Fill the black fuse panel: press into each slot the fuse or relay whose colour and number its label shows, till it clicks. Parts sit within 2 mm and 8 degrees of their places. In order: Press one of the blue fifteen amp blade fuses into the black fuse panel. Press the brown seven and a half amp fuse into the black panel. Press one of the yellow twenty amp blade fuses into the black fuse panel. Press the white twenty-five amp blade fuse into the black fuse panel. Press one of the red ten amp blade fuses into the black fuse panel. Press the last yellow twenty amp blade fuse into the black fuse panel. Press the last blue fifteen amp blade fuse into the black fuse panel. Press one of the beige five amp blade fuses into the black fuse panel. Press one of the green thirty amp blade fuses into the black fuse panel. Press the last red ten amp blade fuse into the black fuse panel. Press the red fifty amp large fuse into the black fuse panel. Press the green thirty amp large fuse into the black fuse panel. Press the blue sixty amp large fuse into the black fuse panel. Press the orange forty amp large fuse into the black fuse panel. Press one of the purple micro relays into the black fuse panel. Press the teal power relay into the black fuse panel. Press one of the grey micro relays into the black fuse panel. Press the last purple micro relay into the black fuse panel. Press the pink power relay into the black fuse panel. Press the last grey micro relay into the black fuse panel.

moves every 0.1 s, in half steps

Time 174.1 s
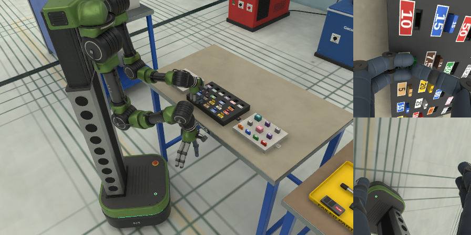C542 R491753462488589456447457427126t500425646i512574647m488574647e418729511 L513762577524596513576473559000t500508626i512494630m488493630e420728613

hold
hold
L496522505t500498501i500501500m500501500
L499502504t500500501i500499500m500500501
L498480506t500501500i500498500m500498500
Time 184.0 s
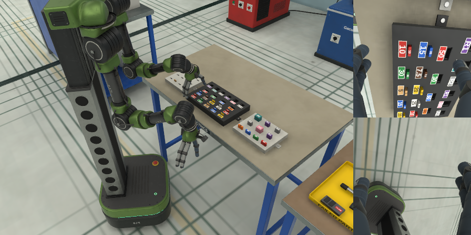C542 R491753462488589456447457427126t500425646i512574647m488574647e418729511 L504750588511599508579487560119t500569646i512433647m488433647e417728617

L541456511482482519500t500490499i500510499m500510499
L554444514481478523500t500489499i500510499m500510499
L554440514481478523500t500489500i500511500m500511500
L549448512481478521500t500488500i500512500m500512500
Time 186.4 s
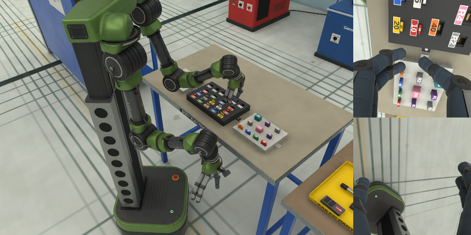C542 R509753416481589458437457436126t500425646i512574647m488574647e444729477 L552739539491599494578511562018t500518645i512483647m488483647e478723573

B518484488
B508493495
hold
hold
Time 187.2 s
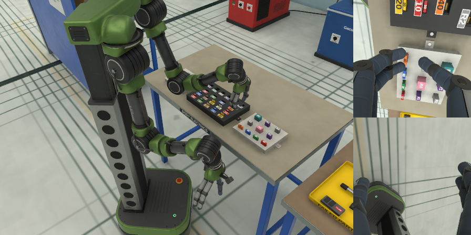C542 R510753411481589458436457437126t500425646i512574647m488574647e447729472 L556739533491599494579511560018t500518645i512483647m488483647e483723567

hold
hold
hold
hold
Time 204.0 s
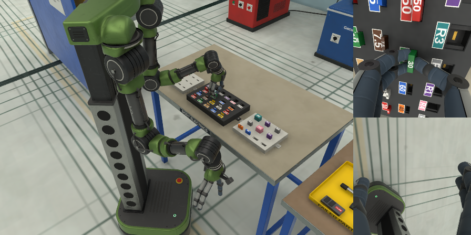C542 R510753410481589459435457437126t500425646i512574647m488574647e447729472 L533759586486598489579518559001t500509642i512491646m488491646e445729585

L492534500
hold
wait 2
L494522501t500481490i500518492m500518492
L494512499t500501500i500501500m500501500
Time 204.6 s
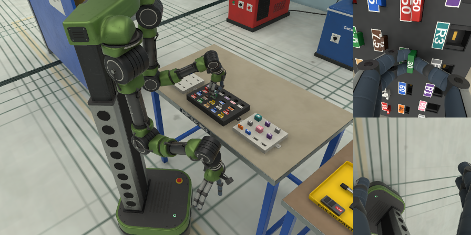C542 R510753410481589459435457437126t500425646i512574647m488574647e447729472 L533759586486598489579518559002t500509642i512490646m488490646e446729585

L496504499t500502500i500499500m500499500
L498496500t500503500i500498500m500498500
L498476502t500503501i500497500m500497500
L501454496
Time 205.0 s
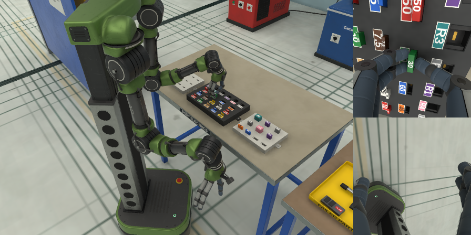C542 R510753411481589458436456437126t500425646i512574647m488574647e447729472 L533758586485598489578519559008t500512642i512487646m488487646e446729585

L510442471503500496500
L524446439503500494500
L538464407505500493500t500502501i500497500m500497500
L550482385505500493500t500503502
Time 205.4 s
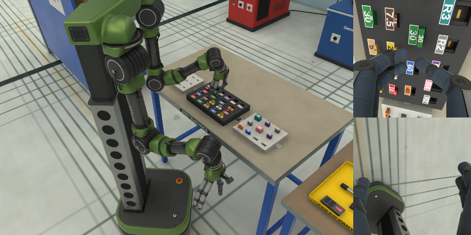C542 R510753411481589458435457437126t500425646i512574647m488574647e447729472 L537751577487599491579516559011t500513643i512485646m488485646e452729585

L555496372505500493500t500504502i500497500m500497500
L556502366505500493500t500504502
L554502364
L556502364t500502501
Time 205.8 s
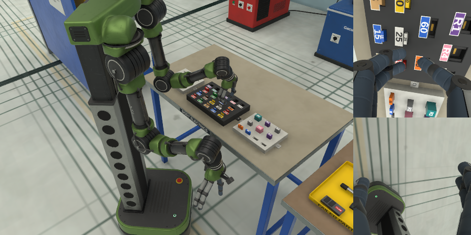C542 R510753411481589458436456437126t500425646i512574647m488574647e447729472 L545751559490599494579511560017t500517645i512483646m488483646e463729582

L556502364
L558504365498500498500
L556504366
L558504366
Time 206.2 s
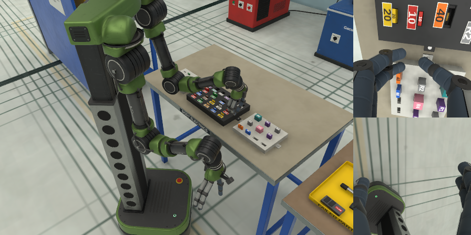C542 R510753411481589458436456437126t500425646i512574647m488574647e447729472 L554752538491599494579511560018t500518645i512483646m488483646e476726572

L556502366
L555506370
L548518387
L538534409
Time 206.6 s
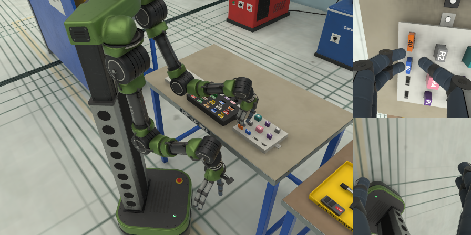C542 R510753410481589458436457437126t500425646i512574647m488574647e447729472 L563753517491599494579511560018t500518645i512483646m488483646e488720560

L523546441
L512550470
L504538491
hold
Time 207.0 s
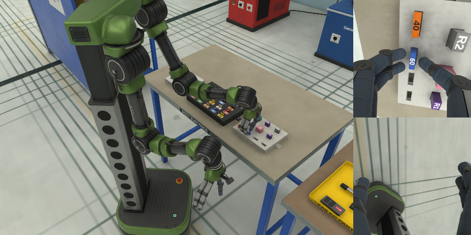C542 R510753411481589458436457437126t500425646i512574647m488574647e447729472 L566760510491599494580511560018t500518645i512483646m488483646e490718556

hold
hold
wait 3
L500500502t500497500i500503500m500503500
Lt500496500i500504500m500504500
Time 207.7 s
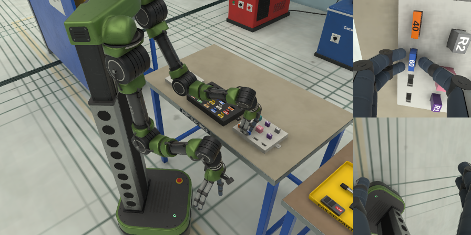C542 R510753410481589458436457437126t500425646i512574647m488574647e447729472 L566761510491599494580511560017t500518645i512483646m488483646e490718557

Lt500496500m500504500
Lt500496500i500504500m500504500
Lt500496500i500504500m500504500
Lt500496500i500504500m500504500
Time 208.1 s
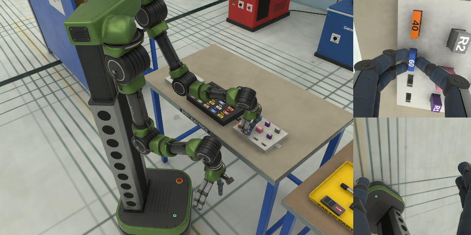C542 R510753410481589458436457437126t500425646i512574647m488574647e447729472 L566761510491599494580511560009t500513645i512487646m488487646e490718557

Lt500501500i500504500m500505500
Lt500493497i500505498m500506498
Lt500476486i500518491m500517491
Lt500463474i500527483m500527483
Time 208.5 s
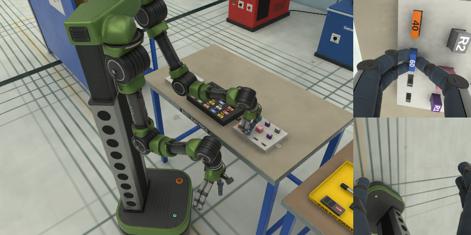C542 R510753410481589458436457437126t500425646i512574647m488574647e447729472 L566761510492599494580511560003t500511645i512490646m488490646e490718557

L498496502t500462471i500530481m500530481
L498478502t500464473m500531481
L497454504t500465474
L493430515
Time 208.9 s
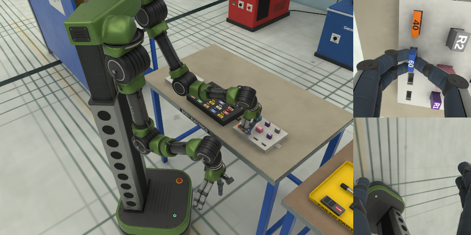C542 R510753410481589458436457437126t500425646i512574647m488574647e447729472 L566759510492599493580511560001t500509643i512490646m488490646e491718556

L485420534i500531481
L472434570500500502500
L460458604499500504500
L451478631497500506500
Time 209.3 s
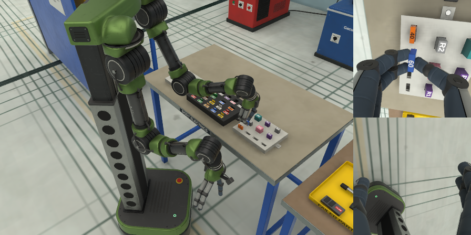C542 R510753410481589459436457437126t500425646i512574647m488574647e447729472 L564749515492599493580511560001t500509643i512490646m488490646e489720560

L446490644497500506500
L443496650497500506500
L443498652497500506500
L443500650
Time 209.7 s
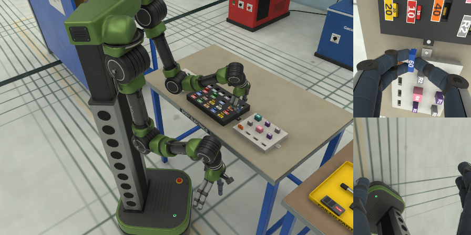C542 R510753411481589458436457437126t500425646i512574647m488574647e447729472 L555748540488599491579515559001t500509643i512490646m488490646e479725572

L443500650
L441502648
L444504642
L455522609
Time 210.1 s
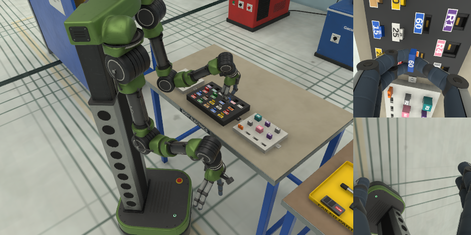C542 R510753411481589458435457437126t500425646i512574647m488574647e447729472 L547748563487599490579516559001t500509643i512490646m488490646e466729581

L470538570
L485538534
Lt500465475m500531480
hold
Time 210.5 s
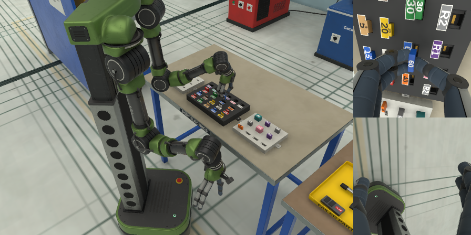C542 R510753411481589458435457437126t500425646i512574647m488574647e447729472 L543753572487599491579516559001t500509643i512490646m488490646e459729584

L498504502
hold
hold
L498500500500500498500
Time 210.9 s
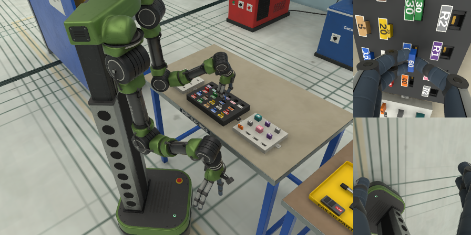C542 R510753411481589458436457437126t500425646i512574647m488574647e447729472 L543753572487599491579516559001t500509643i512490646m488490646e459729584

L498502500
L498508500502500498500
L498514500
L498524502
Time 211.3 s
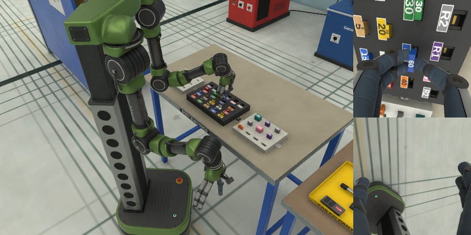C542 R510753411481589458436457437126t500425646i512574647m488574647e447729472 L543755572488599492579515559001t500509643i512490646m488490646e458729584

L496530501
L496536501t500466476
L494540501
L492542500
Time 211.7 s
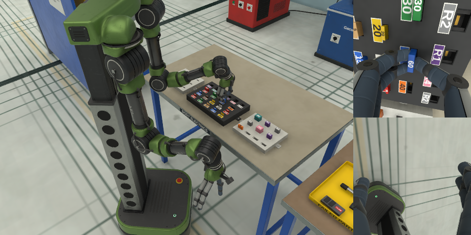C542 R510753411481589458435457437126t500425646i512574647m488574647e447729472 L543759571489599492579514560001t500509643i512490645m488490645e457729585

L491542502500500500500t500465474i500530482m500531482
L491536502
hold
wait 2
L494522501t500474484i500524488m500525488
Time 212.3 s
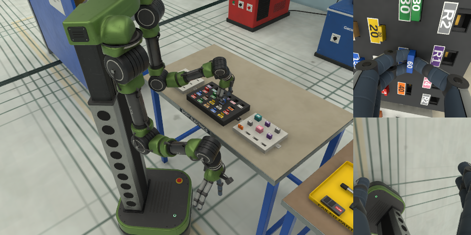C542 R510753410481589459435457437126t500425646i512574647m488574647e447729472 L544759572490599492579513559001t500508641i512489645m488489645e456729585

L496512501t500490496i500509497m500509497
L498506502t500501500i500499500m500499500
L498496502t500502500i500498500m500498500
L498474500t500503500i500498500m500498500
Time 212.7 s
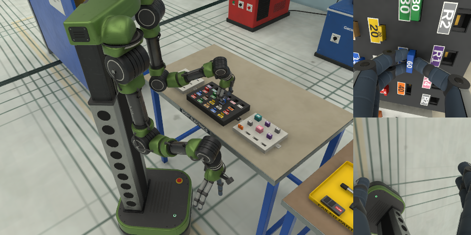C542 R510753411481589458436457437126t500425646i512574647m488574647e447729472 L544759572489599492579514560005t500509641i512487646m488487646e456729585

L499452494
L509442463t500502500m500499500
L518448426500500498500t500501500
L529468390503500496500t500503502i500497500m500497500
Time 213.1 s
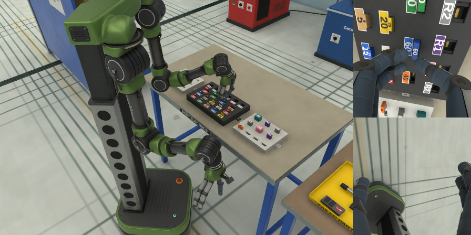C542 R510753411481589458436457437126t500425646i512574647m488574647e447729472 L545752568489599492579514560009t500512642i512486646m488486646e461729583

L538486367t500505503i500497501
L540500355503500496500t500505503i500497501m500497501
L541504351t500504502i500498501
L541506349t500503501
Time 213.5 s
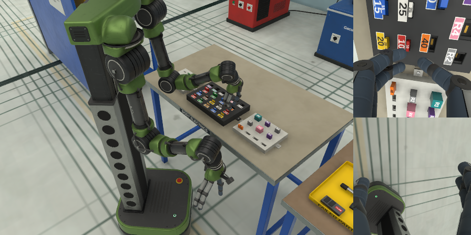C542 R510753411481589458436456437126t500425646i512574647m488574647e447729472 L550751549490599494579511560016t500517645i512483646m488483646e472727576

L540508353i500499500
L538520367498500498500
L530534388
L520546426
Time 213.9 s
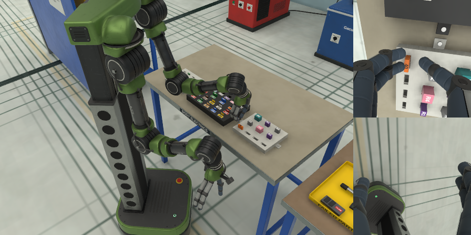C542 R510753410481589458436457437126t500425646i512574647m488574647e447729472 L557754525491599494579511560019t500519645i512482647m488482647e482724566

L509552461
L503540486
hold
hold
